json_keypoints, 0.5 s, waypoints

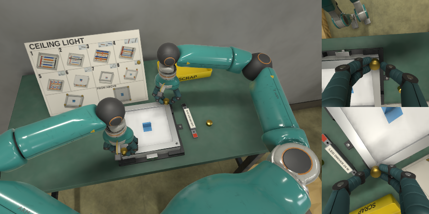R 524 -84 72, 0 -1 -100, 67 74 -1, 20, tips 0 -20 145, 12 16 146, -12 18 147. L 387 144 72, 1 0 -100, 34 94 0, 20, tips 0 19 145, 12 -17 146, -12 -18 147. Base. Camera 65 158 738, 53 -25 -81, -41 -91 1
{"right": {"points": [523.9, -82.7, 191.8, 510.9, -98.6, 72.0, 537.5, -69.1, 71.7], "thumb": [0.0, -20.0, 145.5], "index": [11.5, 16.2, 146.0], "middle": [-11.5, 17.5, 146.6]}, "left": {"points": [386.6, 144.1, 191.9, 394.0, 162.4, 71.8, 380.5, 125.3, 71.9], "thumb": [0.0, 19.5, 145.4], "index": [11.5, -16.7, 146.4], "middle": [-11.5, -17.6, 147.0]}, "base": [0.0, 0.0, 0.000]}

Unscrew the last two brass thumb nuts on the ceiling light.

{"right": {"points": [523.4, -80.9, 194.3, 498.5, -85.2, 74.3, 549.4, -79.5, 74.4], "thumb": [0.0, -25.0, 145.5], "index": [11.5, 23.3, 146.0], "middle": [-11.5, 23.5, 146.6]}, "left": {"points": [388.7, 143.3, 194.1, 411.3, 154.8, 74.1, 366.4, 130.4, 74.1], "thumb": [0.0, 24.4, 145.3], "index": [11.5, -23.6, 146.4], "middle": [-11.5, -23.6, 147.0]}}
